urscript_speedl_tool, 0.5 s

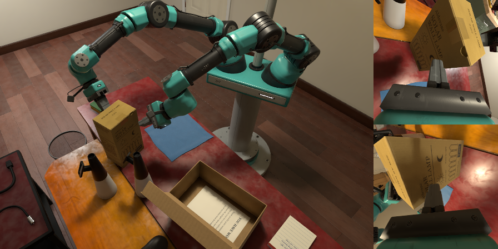R -339 722 774, 47 74 -47, -68 65 34, 0. L -174 733 695, -84 54 -6, -35 -46 82, 0. Camera 934, 0 73 68, 100 1 0

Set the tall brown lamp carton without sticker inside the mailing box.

speedl(in_tool([-0.020, -0.016, 0.055, 0.01, 0.01, -0.01]), a=5) # right
rq_move(255) # right
speedl(in_tool([0.015, 0.020, 0.050, 0.01, -0.01, 0.00]), a=5) # left
rq_move(255) # left
